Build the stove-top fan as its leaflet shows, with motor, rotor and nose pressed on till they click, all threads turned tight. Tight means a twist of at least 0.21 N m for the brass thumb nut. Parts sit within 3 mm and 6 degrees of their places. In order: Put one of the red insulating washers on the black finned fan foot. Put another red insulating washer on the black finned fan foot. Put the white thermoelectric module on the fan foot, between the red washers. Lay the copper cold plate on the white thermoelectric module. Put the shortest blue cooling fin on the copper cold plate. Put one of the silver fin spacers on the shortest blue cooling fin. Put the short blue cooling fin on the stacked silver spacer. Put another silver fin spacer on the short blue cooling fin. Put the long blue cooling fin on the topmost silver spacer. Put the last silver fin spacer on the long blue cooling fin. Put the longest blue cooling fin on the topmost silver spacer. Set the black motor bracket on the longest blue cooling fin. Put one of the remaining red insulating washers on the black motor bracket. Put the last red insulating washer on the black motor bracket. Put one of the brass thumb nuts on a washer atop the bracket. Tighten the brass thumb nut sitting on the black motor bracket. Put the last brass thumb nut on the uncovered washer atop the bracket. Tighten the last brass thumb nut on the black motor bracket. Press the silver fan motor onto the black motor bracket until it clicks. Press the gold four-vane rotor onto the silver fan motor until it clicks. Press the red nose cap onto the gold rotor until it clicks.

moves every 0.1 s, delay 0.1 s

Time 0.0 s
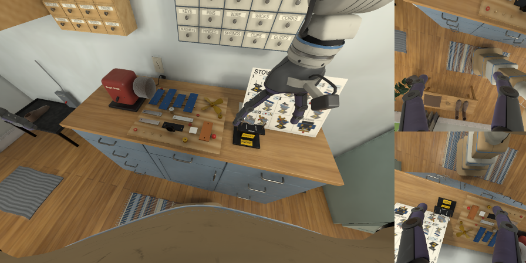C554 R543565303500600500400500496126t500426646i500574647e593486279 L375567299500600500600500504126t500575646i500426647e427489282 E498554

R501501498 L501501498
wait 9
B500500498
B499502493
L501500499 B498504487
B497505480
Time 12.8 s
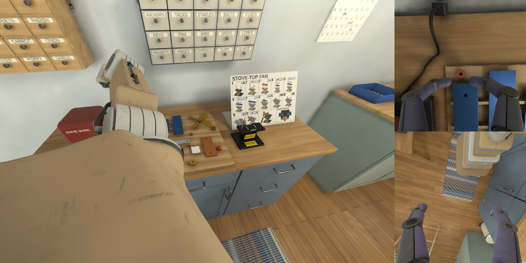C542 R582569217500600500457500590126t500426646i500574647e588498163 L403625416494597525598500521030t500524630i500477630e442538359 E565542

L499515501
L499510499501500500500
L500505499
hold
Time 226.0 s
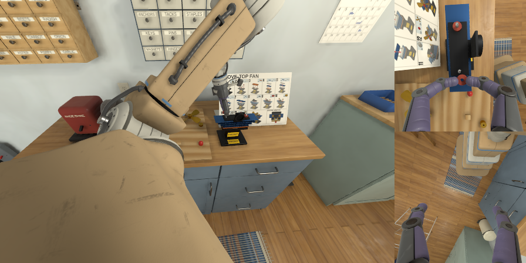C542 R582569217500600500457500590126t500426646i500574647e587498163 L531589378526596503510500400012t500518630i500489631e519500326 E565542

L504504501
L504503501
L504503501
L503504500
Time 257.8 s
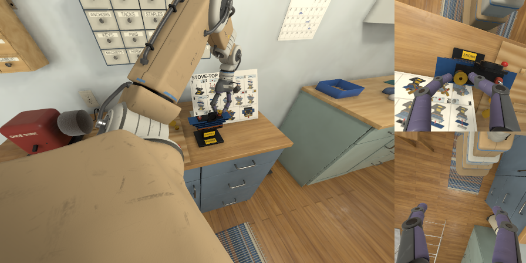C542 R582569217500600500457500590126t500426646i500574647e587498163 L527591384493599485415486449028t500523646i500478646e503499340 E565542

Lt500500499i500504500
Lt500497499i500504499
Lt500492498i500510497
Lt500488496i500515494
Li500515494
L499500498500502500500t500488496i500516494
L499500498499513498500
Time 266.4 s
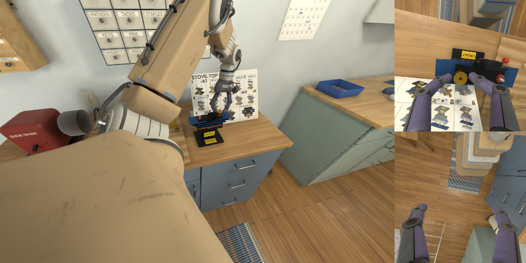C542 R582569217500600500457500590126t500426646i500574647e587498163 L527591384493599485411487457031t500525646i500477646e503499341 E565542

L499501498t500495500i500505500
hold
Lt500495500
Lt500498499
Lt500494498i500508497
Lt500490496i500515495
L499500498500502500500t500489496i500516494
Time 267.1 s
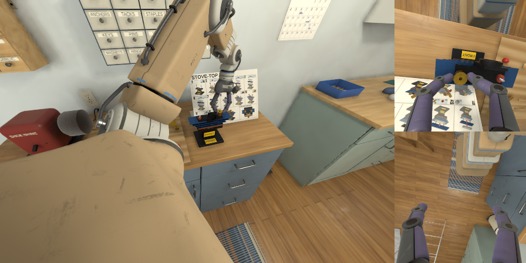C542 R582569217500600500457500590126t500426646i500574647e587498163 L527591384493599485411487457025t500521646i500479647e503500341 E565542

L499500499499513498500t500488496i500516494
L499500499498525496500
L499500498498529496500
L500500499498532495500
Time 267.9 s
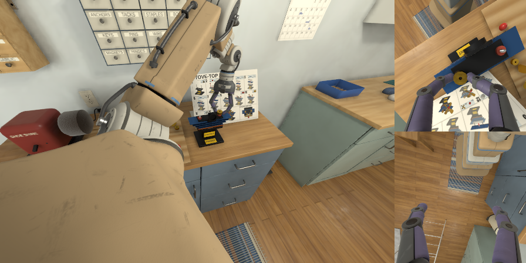C542 R582569217500600500457500590126t500426646i500574647e587498163 L527591384492599485406497533022t500520646i500482646e507503340 E565542

L499500498495555491500t500492498i500510497
L500500498495555492500t500491497i500512496
L500501498496555492500t500490497i500513495e507513505
L500501498496555491500t500490496i500516494
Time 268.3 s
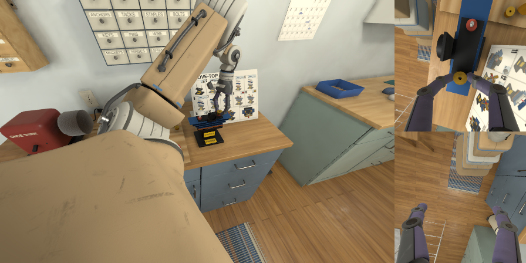C542 R582569217500600500457500590126t500426646i500574647e587498163 L527591384492599485451510587021t500519646i500481646e510506341 E565542

L500500497495555491500
L499500497495555491500e498504505
L499501497495554492500e497500503
L499500497495555492500e496499503
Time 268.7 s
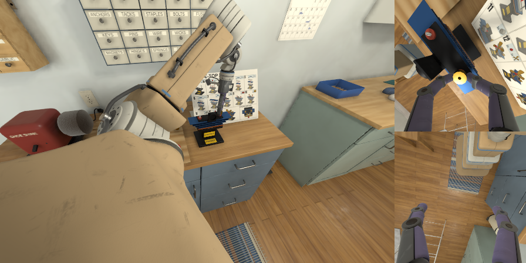C542 R582569217500600500457500590126t500426646i500574647e587498163 L527591384492599485541517590021t500518645i500481647e513510342 E565542

L499500497495554491500e497501502
L499500497495554491500e497501502
L499500497496555491500e498500502
L499500497496555491500e497499502
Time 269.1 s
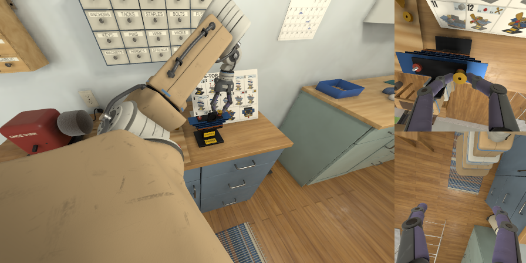C542 R582569217500600500457500590126t500426646i500574647e587498163 L527591384492598484595512529021t500519645i500481647e513510342 E565542

L499500498496555492500e497499502
L499501498496555492500e497500503
L499501498495555491500e497501503
L499500498495554491500e497501503
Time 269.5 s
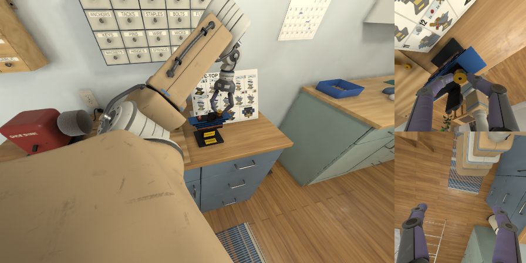C542 R582569217500600500457500590126t500426646i500574647e587498163 L527591384492599485586499449021t500519645i500482646e513510342 E565542

L499501498496553491500e498499502
L500501497496554491500e498499501
L500500497496553492500e497499502
L500500497496548493500
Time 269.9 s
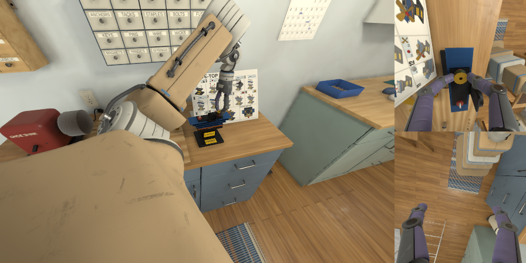C542 R582569217500600500457500590126t500426646i500574647e587498163 L527591384492599485521487403021t500520646i500482645e513510342 E565542

L499501497496539494500e497500503
L499501497496533495500
L499500497497530495500t500488496i500513496e496499503
L499501497497527496500
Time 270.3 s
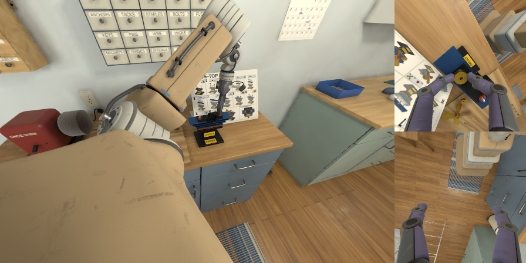C542 R582569217500600500457500590126t500426646i500574647e587498163 L527591384492599485460483410021t500520646i500483645e513510342 E565542

L499501496498516497500t500490497i500510497
L499501497499505499500t500489496i500512496
Lt500488496i500513496
hold
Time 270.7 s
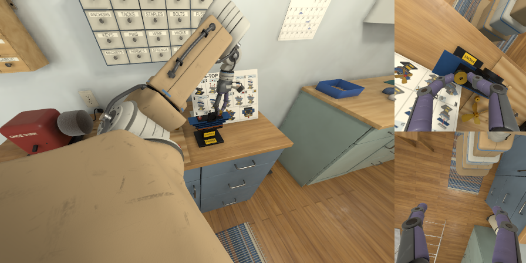C542 R582569217500600500457500590126t500426646i500574647e587498163 L527591384493599484438483424021t500520646i500483645e513511342 E565542

hold
L499500497t500494498i500507498
L499499497t500501500i500501500
L499496497500500500500t500502500i500498500
L499493497500498500500t500504500i500497500
L498492497501487502500
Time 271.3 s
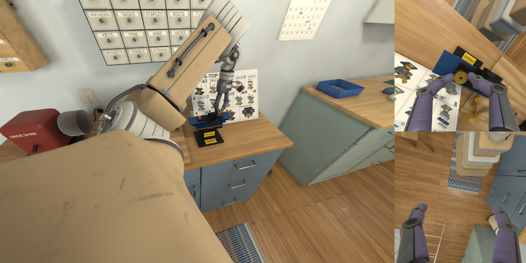C542 R582569217500600500457500590126t500426646i500574647e587498163 L527591384493598484438483424024t500522647i500481646e512510342 E565542

L498493498502476504500i500498500
L499496498503471505500
L499499498503468505500i500498501
L499500498503460506500
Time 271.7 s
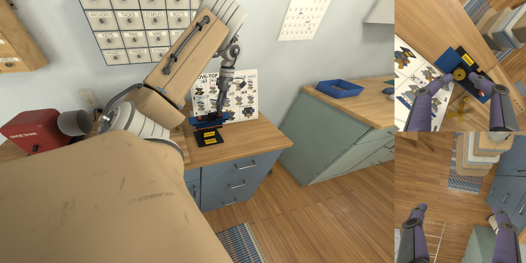C542 R582569217500600500457500590126t500426646i500574647e587498163 L527588384492598484464483409029t500525647i500479646e510507342 E565542

L499500498504453508500i500498501
L499500498504449508500e492489497
L499500498504447508500
L499500498505446509500
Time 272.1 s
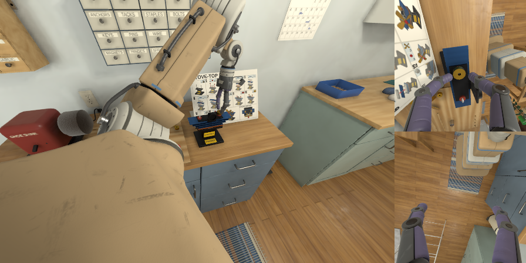C542 R582569217500600500457500590126t500426646i500574647e587498163 L527588384492598484530487405031t500525647i500477647e508504341 E565542

L499500498505447509500
L499500498505446509500
L499500498505446509500e498499500
L500500498505447508500
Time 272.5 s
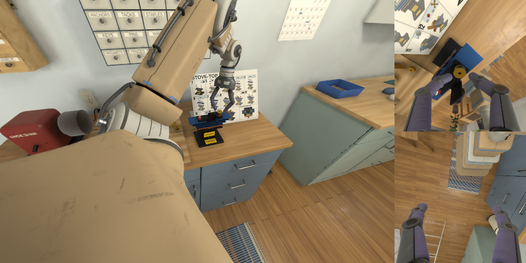C542 R582569217500600500457500590126t500426646i500574647e587498163 L526587384492598484591500458031t500525647i500477647e505501340 E565542

L500500499505448508500e501501500
L499500498505446509500
L499501498504447509500e500501501
L499501498504446508500e500502502
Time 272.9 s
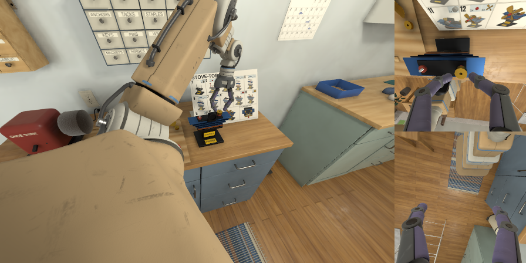C542 R582569217500600500457500590126t500426646i500574647e587498163 L527587384492598484596512526031t500525647i500477647e505500340 E565542

L499500499505447508500
L500500498505446509500e500501501
L499500498504447509500
L499501498504446508500e500502502
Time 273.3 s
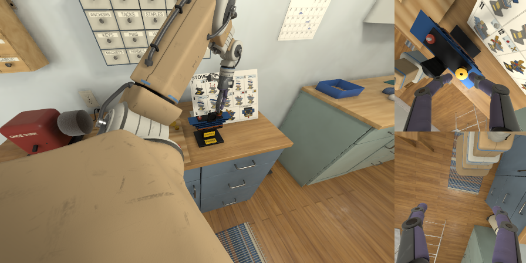C542 R582569217500600500457500590126t500426646i500574647e587498163 L527587384492598484545517588031t500525647i500477647e505500340 E565542

L499500498504447508500
L499500498504446509500e500501501
L499500498505445509500
L500500499505447509500e501501501
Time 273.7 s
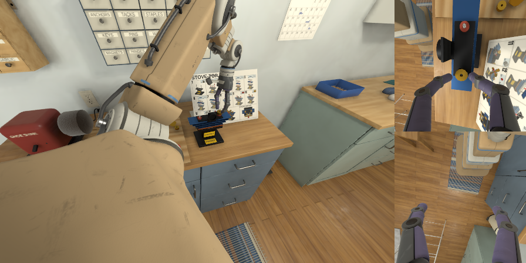C542 R582569217500600500457500590126t500426646i500574647e587498163 L527587384492598484465512593031t500525647i500477647e505500340 E565542

L500500498504448508500e501503502
L499503498504449508500
L499505498504453507500
L499505498503460506500
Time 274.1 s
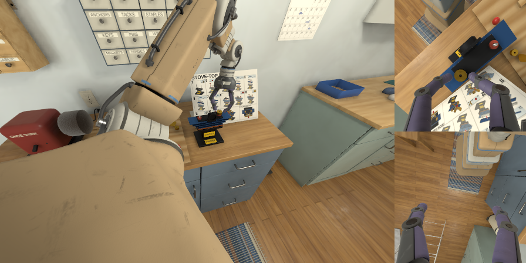C542 R582569217500600500457500590126t500426646i500574647e587498163 L527588384492598484408499540031t500525646i500477647e505500340 E565542

L499506498503468505500
L499507498503472504500
L500507499502475504500
L500504499501484502500
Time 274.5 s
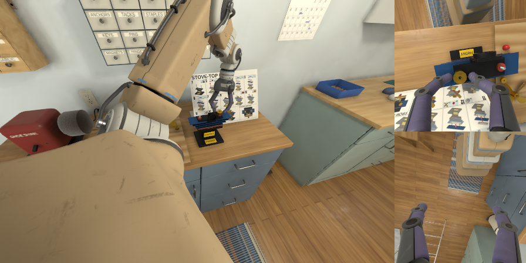C542 R582569217500600500457500590126t500426646i500574647e587498163 L526590384492598484403489479031t500525646i500477647e503500341 E565542

L499502498501495501500
L499500498
hold
Lt500494500i500505500
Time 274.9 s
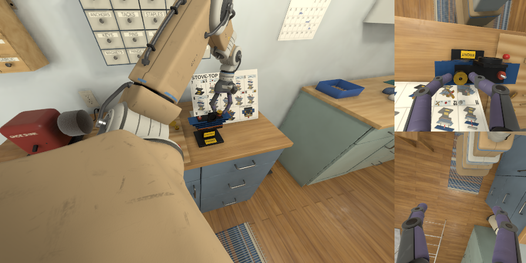C542 R582569217500600500457500590126t500426646i500574647e587498163 L527591384492598484407487465031t500525647i500477647e503500341 E565542

hold
Lt500494500i500505500
Lt500498499i500502499
Lt500494497i500508497
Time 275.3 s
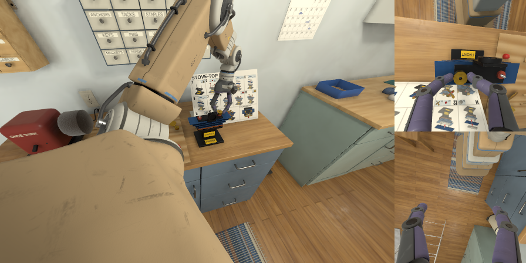C542 R582569217500600500457500590126t500426646i500574647e587498163 L527591384492598484407487465025t500521647i500479647e503500341 E565542

Lt500490496i500514495
L499500498500502499500t500487496i500517494
L499500498499512498500t500488496
L499500498498524496500
L500500498498530495500
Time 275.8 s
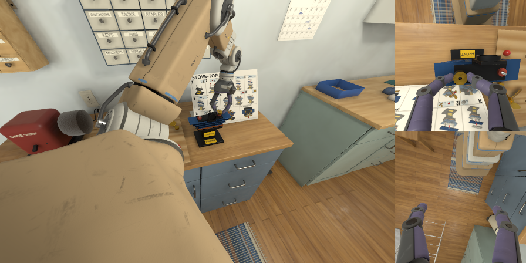C542 R582569217500600500457500590126t500426646i500574647e587498163 L527591384492598484403489478022t500519646i500481646e504500341 E565542

L500500499498532495500
L500500499497540494500e510509501
L500500499496548492500
L500500498496553491500
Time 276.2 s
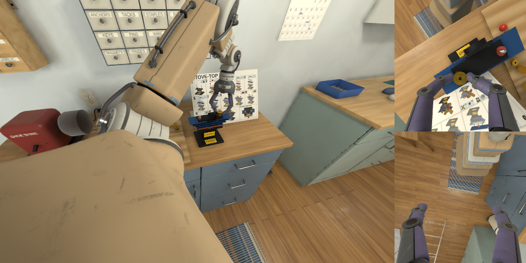C542 R582569217500600500457500590126t500426646i500574647e587498163 L527591384492598485405497532021t500519646i500482646e507502341 E565542

L500501498495554491500
L500501498495554492500
L500500498495555491500
L500500498495555491500
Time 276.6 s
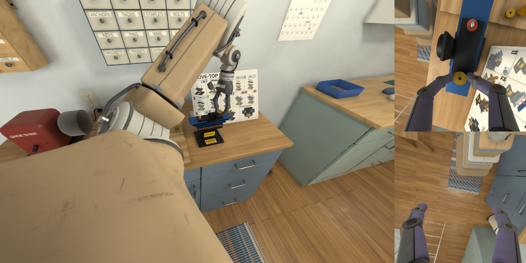C542 R582569217500600500457500590126t500426646i500574647e587498163 L527592384492598484450509586021t500519646i500481647e510506341 E565542

L500501497495555491500
L500501497495555491500
L500500497495555491500e499505504
L499500497495555491500e497501503
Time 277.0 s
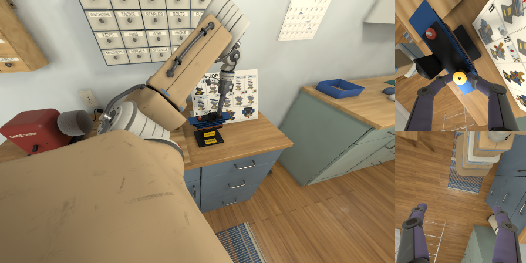C542 R582569217500600500457500590126t500426646i500574647e587498163 L527592384492598485530517594021t500518646i500481647e512510342 E565542

L499500497495554491500e497500503
L499501497495555491500e497500503
L499501497495555491500e496500503
L499500497495555491500e497500502
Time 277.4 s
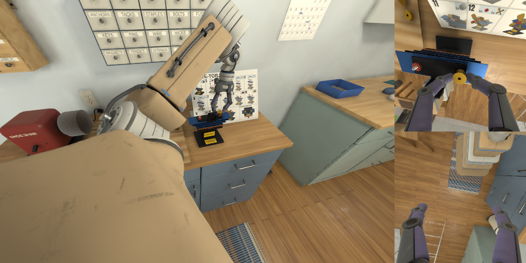C542 R582569217500600500457500590126t500426646i500574647e587498163 L527592384492598484595513530021t500518645i500481647e512510342 E565542

L499500497495554491500e497500502
L499500498495555491500e498501501
L499500498496553491500e498500502
L499501498496555491500e498500502
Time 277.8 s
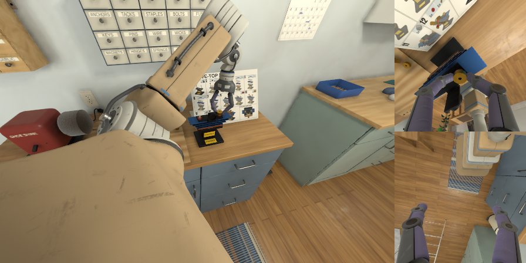C542 R582569217500600500457500590126t500426646i500574647e587498163 L527591384492598484587499451021t500519646i500481646e512510343 E565542

L499501498495555491500e497500502
L499500497495555491500e497500503
L499500497495555491500e498500502
L499501497495553491500e497500502
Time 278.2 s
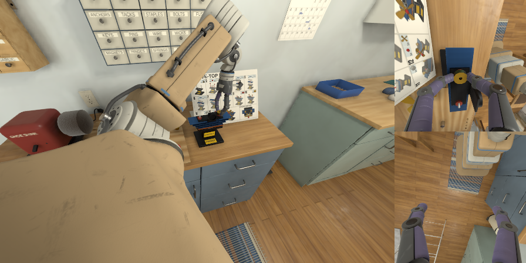C542 R582569217500600500457500590126t500426646i500574647e587498163 L527591384492598484523486404021t500519646i500482646e512510342 E565542

L499501497495548492500e496499502
L499500497496540493500
L499500497497533494500e497501503
L499501497497529495500
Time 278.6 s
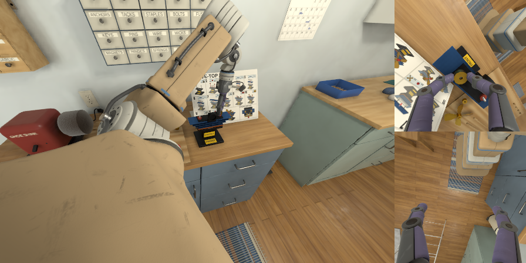C542 R582569217500600500457500590126t500426646i500574647e587498163 L527592384492598484457482411021t500520646i500482645e512510343 E565542

L499501497497527496500e497502503
L499501497498517498500
hold
hold
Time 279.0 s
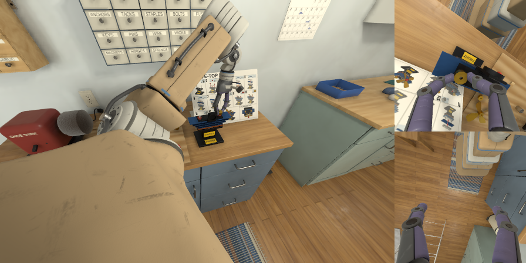C542 R582569217500600500457500590126t500426646i500574647e587498163 L527591384492598484431483429021t500520646i500482645e512511343 E565542

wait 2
L499500497t500494498i500507498
L499499497t500501500i500501500
L499496497t500502500i500498500
L499493497500498500500t500504500i500496500
